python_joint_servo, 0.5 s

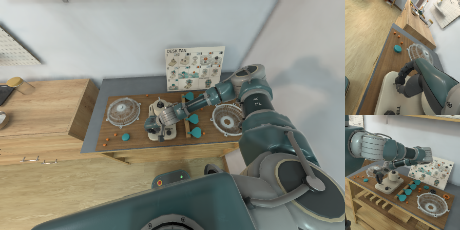R joints 75 34 -119 112 32 -31 45, 395 33 79, 0 -1 -100, 43 90 -1, 23, tips 15 28 124, 24 65 125, 7 66 126, -11 43 56, -22 42 51. Torso joints 841. Base. Head -14 60. Camera 118 -18 725, 48 -11 -87, -23 -97 0
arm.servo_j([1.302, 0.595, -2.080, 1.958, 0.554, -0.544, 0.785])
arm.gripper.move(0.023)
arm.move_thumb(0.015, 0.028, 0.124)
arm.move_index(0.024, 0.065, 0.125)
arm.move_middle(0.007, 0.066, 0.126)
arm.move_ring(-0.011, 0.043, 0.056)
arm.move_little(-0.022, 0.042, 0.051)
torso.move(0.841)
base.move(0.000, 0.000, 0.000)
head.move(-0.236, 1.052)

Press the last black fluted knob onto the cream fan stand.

arm.servo_j([1.290, 0.594, -2.078, 1.949, 0.544, -0.540, 0.785])
arm.gripper.move(0.007)
arm.move_thumb(0.015, 0.047, 0.119)
arm.move_index(0.022, 0.054, 0.122)
arm.move_middle(0.006, 0.056, 0.122)
arm.move_little(-0.021, 0.041, 0.051)
